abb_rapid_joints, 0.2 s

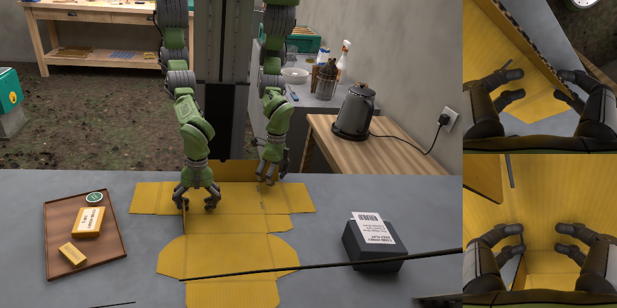R joints -12 15 51 26 34 -109 -45, 599 -91 1, 6 0 -100, -2 100 0, 44, tips 19 -31 131, 18 30 130, -18 31 130, -18 -31 131. L joints -7 -26 72 58 38 -120 6, 481 165 15, 12 4 -99, -75 65 -6, 45, tips 18 31 131, 18 -31 131, -18 -31 131, -18 31 131. Torso joints 723. Base. Camera 1347 -79 674, -84 9 -54, 7 100 6
T_ROB_R: MoveAbsJ [-11.6,15.1,51.3,26.2,34.4,-108.7,-44.6], vmax, fine, tool0;
T_ROB_R: g_MoveTo 44.5;
T_ROB_R: Set_thumb [18.5,-30.6,130.5];
T_ROB_R: Set_index [18.4,29.9,130.0];
T_ROB_R: Set_middle [-18.4,30.8,130.1];
T_ROB_R: Set_ring [-18.4,-30.9,131.2];
T_ROB_L: MoveAbsJ [-6.5,-25.7,71.6,57.6,38.2,-120.3,6.3], vmax, fine, tool0;
T_ROB_L: g_MoveTo 45.5;
T_ROB_L: Set_thumb [18.4,30.8,130.7];
T_ROB_L: Set_index [18.4,-30.7,130.8];
T_ROB_L: Set_middle [-18.4,-30.8,130.6];
T_ROB_L: Set_ring [-18.4,30.7,130.6];
Set_torso [722.6];
Set_base [0.0,0.0,0.0];

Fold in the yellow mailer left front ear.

T_ROB_R: MoveAbsJ [-11.7,14.8,48.8,26.7,32.6,-105.2,-45.8], vmax, fine, tool0;
T_ROB_R: g_MoveTo 59.5;
T_ROB_R: Set_thumb [18.5,-35.3,135.6];
T_ROB_R: Set_index [18.4,39.9,137.0];
T_ROB_R: Set_middle [-18.4,31.0,130.0];
T_ROB_R: Set_ring [-18.4,-31.1,131.2];
T_ROB_L: MoveAbsJ [-6.6,-20.3,68.8,55.0,38.9,-119.7,-2.3], vmax, fine, tool0;
T_ROB_L: g_MoveTo 45.8;
T_ROB_L: Set_thumb [18.4,30.9,130.7];
T_ROB_L: Set_index [18.4,-30.9,130.9];
T_ROB_L: Set_middle [-18.4,-31.0,130.7];
T_ROB_L: Set_ring [-18.4,30.9,130.7];
Set_torso [721.3];
